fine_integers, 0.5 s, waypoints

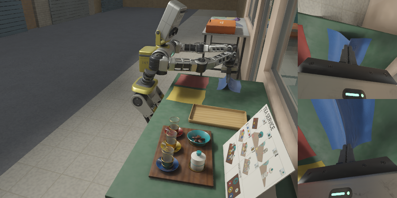R 537 81 70, 5 0 -100, 100 -4 5, 2. L 545 269 70, 5 0 -100, 100 -4 5, 2. Base. Camera 442 -1671 755, -26 85 -45, 96 29 0
53690,8076,6998,22427,21476,625,175,54506,26939,7027,22327,21534,531,174,0,0,0

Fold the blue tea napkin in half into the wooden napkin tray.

52670,8057,13181,21537,20615,2178,39,53502,26809,13123,21588,20643,2101,0,-3,1,5
